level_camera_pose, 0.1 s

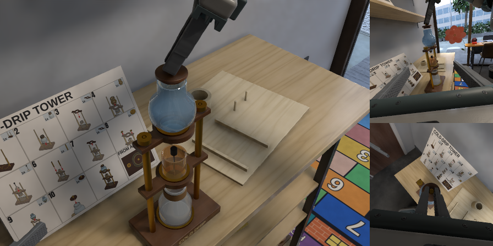R -18 346 544, -46 89 4, 10 0 100, 14. L -156 499 278, 46 10 88, 89 0 -46, 128. Camera 1611, 0 67 75, 100 -1 0
R495587386454589504510500600014 L461625320546510588589500454128

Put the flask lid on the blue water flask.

R495590386454589505510499600000
